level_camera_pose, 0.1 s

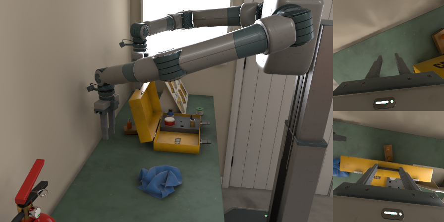R -119 466 1467, 0 100 0, 11 0 99, 80. L -235 613 1199, 1 100 0, 34 0 94, 47. Base. Camera 738, 1 38 92, 100 -3 0
R470617617500600500511500599080 L441653550501600500534500594047 B500500500

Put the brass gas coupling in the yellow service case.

R474615616500600500511500599070
